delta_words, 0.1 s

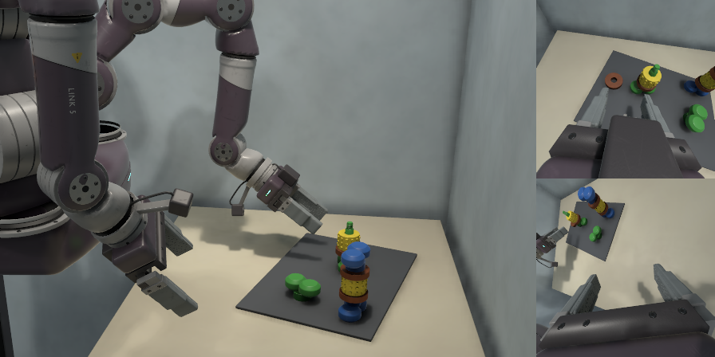R -112 424 800, 48 77 42, 15 40 -90, 94. L 101 504 1192, 79 59 -19, -23 0 -97, 60. Base. Camera 587, 0 33 94, 100 -1 0

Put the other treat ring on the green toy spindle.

R right 0 L right 37 down 19 away 19 cw 4 tipleft 1 B500500500
